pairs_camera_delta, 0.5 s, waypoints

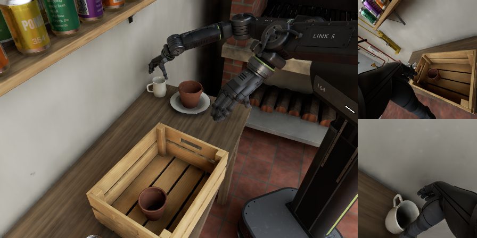R -100 -218 1310, 0 75 66, -83 -37 42, 81, tips 13 -9 104, 18 87 105, 3 88 105, -11 88 103, -23 84 88. L 134 -24 693, 0 75 66, 93 -25 28, 81, tips 13 10 103, 18 -89 104, 3 -90 105, -11 -90 102, -24 -88 86. Camera 821, 0 -75 -66

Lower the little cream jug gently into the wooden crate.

R: position x=+0 y=+36 z=+34 rotation rx=+0.1 ry=+0.1 rz=+0.0 thumb thumb_x=+0 thumb_y=+0 thumb_z=+0 index index_x=+0 index_y=+0 index_z=+0 middle middle_x=+0 middle_y=+0 middle_z=+1 ring ring_x=+0 ring_y=+0 ring_z=+0 little little_x=-1 little_y=+3 little_z=-2 | L: position x=+0 y=+0 z=+0
